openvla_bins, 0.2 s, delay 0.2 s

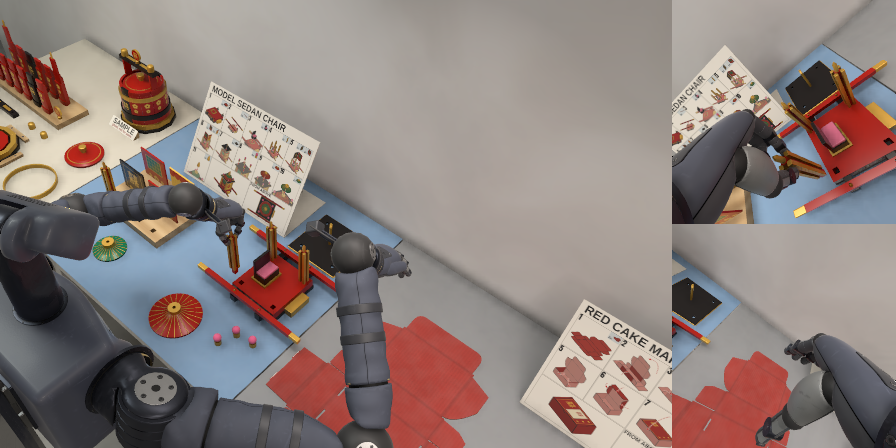R 73 119 1239, -6 68 73, 64 -54 55, 96, tips 15 -12 123, 21 106 124, 4 106 125, -13 107 122, -28 104 102. L -257 32 1537, -6 68 73, -65 53 -55, 6, tips 16 -30 124, 16 -58 125, 7 -45 62, -10 -42 56, -22 -42 51. Camera 1353, 6 -68 -73

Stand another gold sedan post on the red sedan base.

128 128 128 128 128 128 255 128 128 128 128 128 128 128 128 128 128 128 128 128 128 128 129 130 128 128 128 128 0 128 128 128 128 128 128 128 128 128 128 128 128 128 128 128
